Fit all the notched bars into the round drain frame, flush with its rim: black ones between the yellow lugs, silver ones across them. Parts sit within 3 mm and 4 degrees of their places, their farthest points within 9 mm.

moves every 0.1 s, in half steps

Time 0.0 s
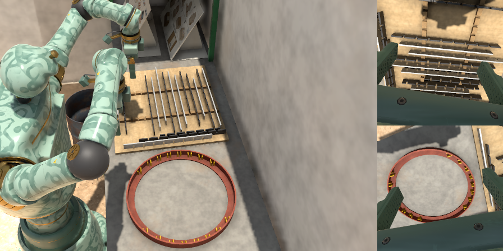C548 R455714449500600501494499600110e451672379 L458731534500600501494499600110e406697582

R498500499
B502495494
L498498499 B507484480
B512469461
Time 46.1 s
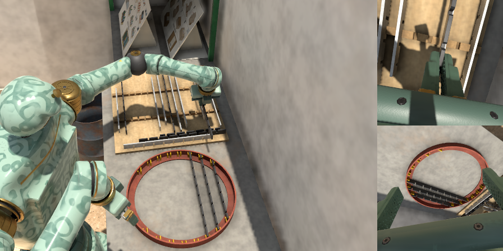C548 R463720374514596524420497560110e424688300 L526773528495594534598499517005e460725535

L479500385
L481498386
L481498386
L481498386
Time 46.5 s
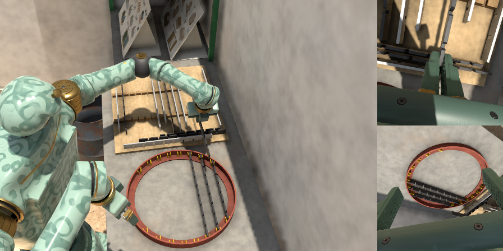C548 R463720374514596524420497560110e424688300 L522773501495594534598499517005e465724529

L479498385
L479500385
L479498385498502499500
L479498385
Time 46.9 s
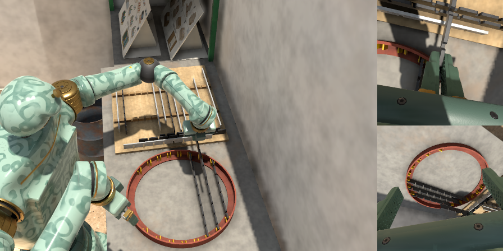C548 R463720374514596524420497560110e424688300 L517773478495594534599499517005e473721519

L479498385
L480498388
L480498388
L482496389
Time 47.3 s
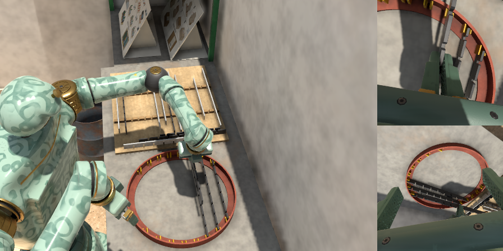C548 R463720374514596524420497560110e424688300 L513773454495594534599499517005e481717503

L480496393499502502500
L481498395e515502412
L485508417
L487520440
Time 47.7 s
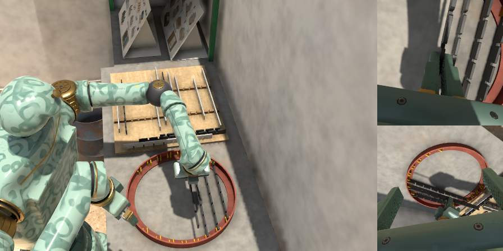C548 R463720374514596524420497560110e424688300 L510774434494594534599500516005e484717485

L493532466
L497538483
L498534495
L498526499
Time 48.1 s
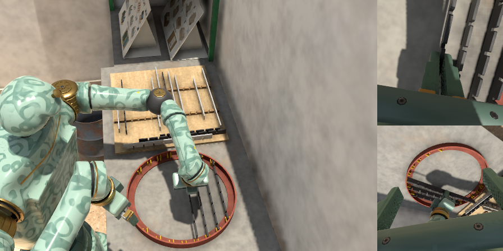C548 R463720374514596524420497560110e424688300 L509782431494594533599500516005e484723480

L499514502
hold
L497498501
hold
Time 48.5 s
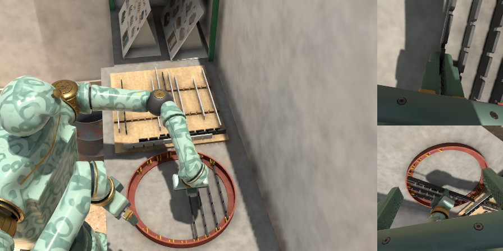C548 R463720374514596524420497560110e424688300 L509783431494594533599500516005e484724481

hold
L497502501
L497506501502498501500
L497510501
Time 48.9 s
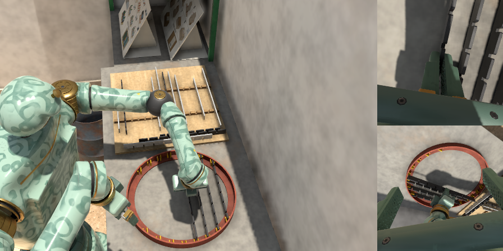C548 R463720374514596524420497560110e424688300 L509785431494594534599500517005e484725480

L498510499
L500512500
L500512500
L498514499
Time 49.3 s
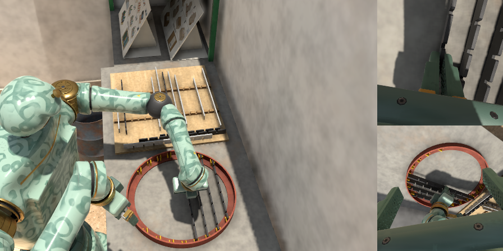C548 R463720374514596524420497560110e424688300 L509788431494594534599501517005e484727480

L498516499
L498516499
L498512499
L497506501
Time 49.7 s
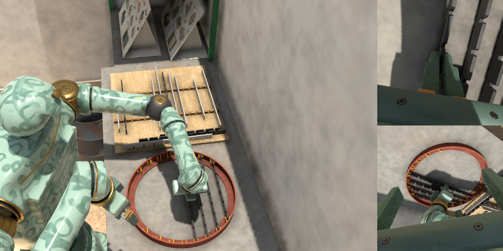C548 R463720374514596524420497560110e424688300 L509791431494594534599500517005e484729480

hold
hold
L497502501500500500515
hold
hold
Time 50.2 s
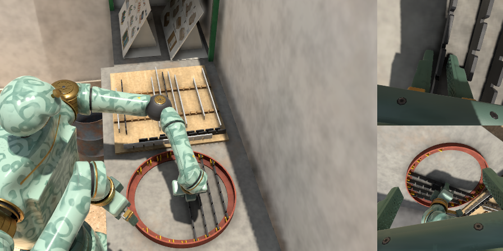C548 R463720374514596524420497560110e424688300 L509792431494594533599500516020e484730480

hold
L500496500
L500486500
L499472502
L498450504
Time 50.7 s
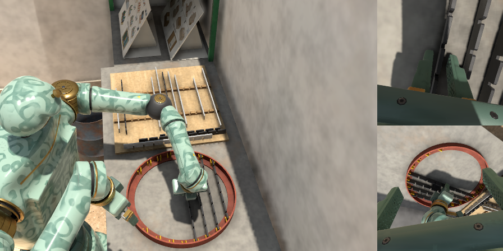C548 R463720374514596524420497560110e424688300 L509790431494594534599500517020e484728480

L497434512500500500497
L493436534497500501500
L489448559496500500500
L486470586492498499500e486490601
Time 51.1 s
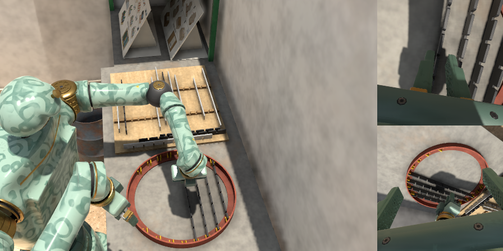C548 R463720374514596524420497560110e424688300 L508777438495595532599500516017e484719489

L481490601491498500500e476508614
L482500610491500500500
L482500610492500499500
L479502611492500499500
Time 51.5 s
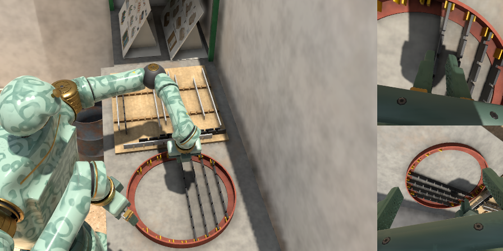C548 R463720374514596524420497560110e424688300 L504775460496597525599500517017e476720513

L480500609492500499500
L481500612491498500500
L482500610491498500500
L482500610492500499500
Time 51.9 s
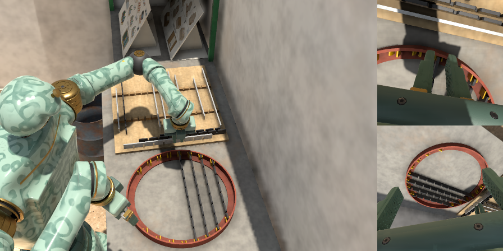C548 R463720374514596524420497560110e424688300 L501776482497598518599500517017e461723534

L482500610492500499500
L482500610492500499500
L481500607492500499500
L482498610492500499500
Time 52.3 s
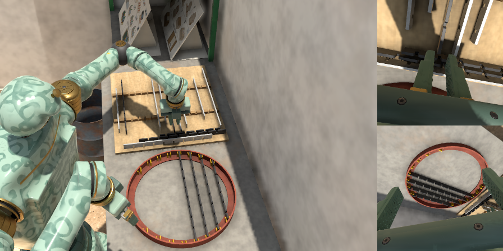C548 R463720374514596524420497560110e424688300 L497776506498599512599500517017e442722548

L482498608492500499500
L481498607492500499500
L481498607492500499500
L481500606492498499500
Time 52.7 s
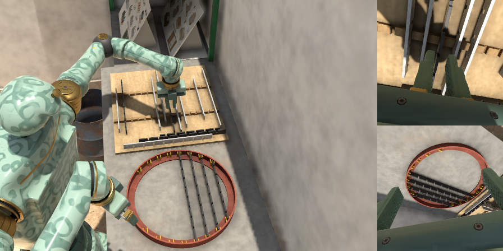C548 R463720374514596524420497560110e424688300 L493776529499600505599500517017e426719554

L483500602492498499500
L487508579494500499500
L491516555496500498500
L496522529498500499500
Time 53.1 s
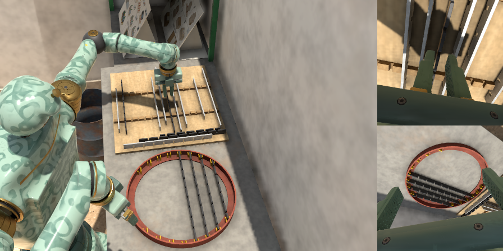C548 R463720374514596524420497560110e424688300 L491778546500600500598500518017e417718556

L498524510
L499516502
hold
hold
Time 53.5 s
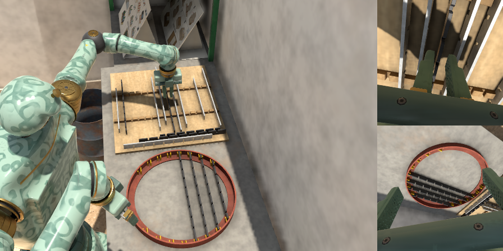C548 R463720374514596524420497560110e424688300 L490781548500600500598500518017e417718556

hold
L501504498
L501512498
L500518500
L500522500
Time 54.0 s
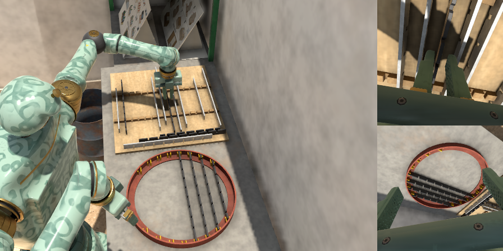C548 R463720374514596524420497560110e424688300 L490783547500600500598500518017e418718556

L498524499
L498524499
L500520500
L500514500499500497500
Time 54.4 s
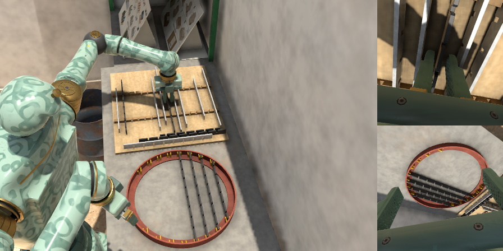C548 R463720374514596524420497560110e424688300 L491788547500600500598500518017e419718556

hold
L497502501
hold
L500500500500500500483
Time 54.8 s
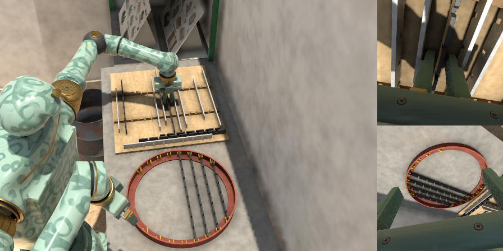C548 R463720374514596524420497560110e424688300 L490789547501600499598499518017e418718556

hold
hold
hold
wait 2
L500484500
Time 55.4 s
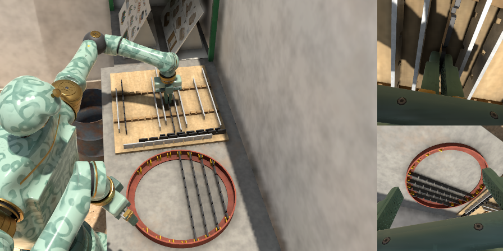C548 R463720374514596524420497560110e424688300 L490789547501600499598499518005e418718556

L500470500
L498452499
L498442495
L500440485
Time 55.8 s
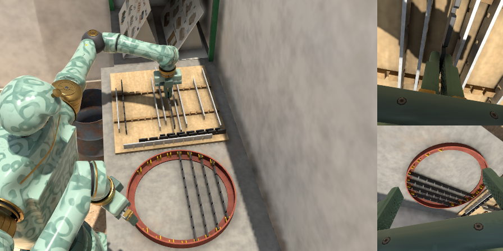C548 R463720374514596524420497560110e424688300 L490781547501600499598499518005e417717556

L502446470
L505462439
L506478408
L507492391
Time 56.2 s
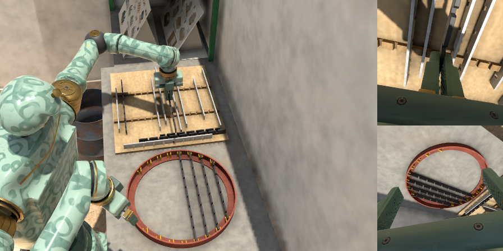C548 R463720374514596524420497560110e424688300 L491773535501600500598499518005e420717555

L507496387499502502500
L507498385
L507498385
L508498383e570512474
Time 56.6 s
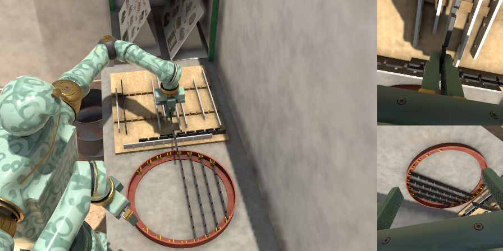C548 R463720374514596524420497560110e424688300 L493773508500600500598500518005e432721552

L509498386
L509496386
L507498385
L508498383
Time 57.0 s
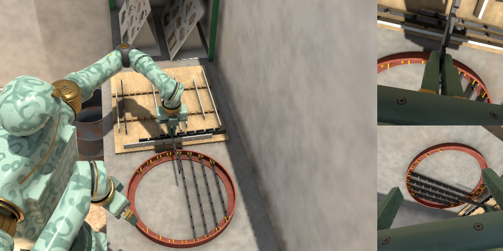C548 R463720374514596524420497560110e424688300 L495773484500600500598500518005e449723544

L507498385
L507496385
L509496386498502499500
L507498385
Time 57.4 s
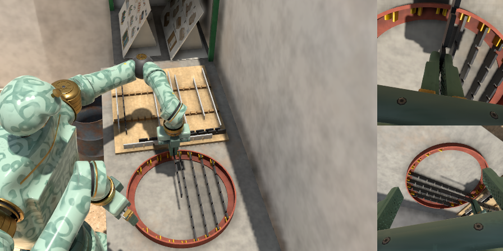C548 R463720374514596524420497560110e424688300 L497773462500600500599500517005e466724529

L507498385
L508496388
L509498390
L507506411
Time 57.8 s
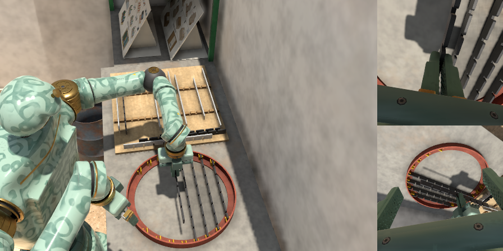C548 R463720374514596524420497560110e424687300 L499773436500600500599500517005e478724509

L504520432
L504532462
L501538483
L500536496
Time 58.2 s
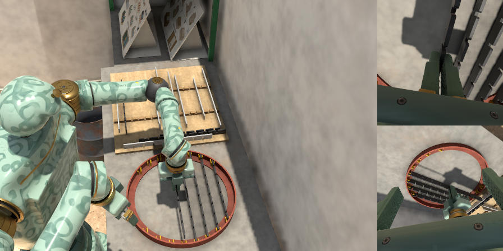C548 R463720374514596524420497560110e424688300 L499779429500600499599500517005e481728500

L500530500
L499516502
hold
L499496502
hold
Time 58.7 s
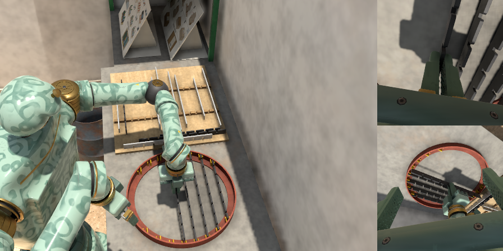C548 R463720374514596524420497560110e424688300 L499784428500600499599500517005e481731500

L500498500
L500502500
L500506500501502503500
L500510500
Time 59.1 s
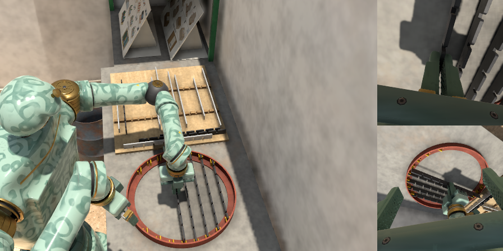C548 R463720374514596524420497560110e424688300 L500785428499600499599501516005e481731500

L498512499500500500500
L498512499
L499512502
L499514502
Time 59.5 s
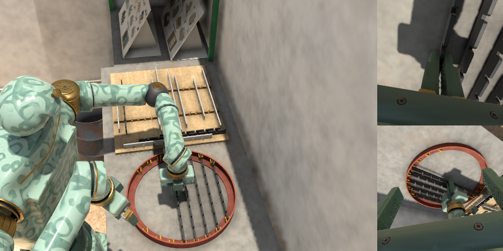C548 R463720374514596524420497560110e424688300 L500788428499600499599501516005e480733500

L498516499
L500516500
L500512500
L499504502
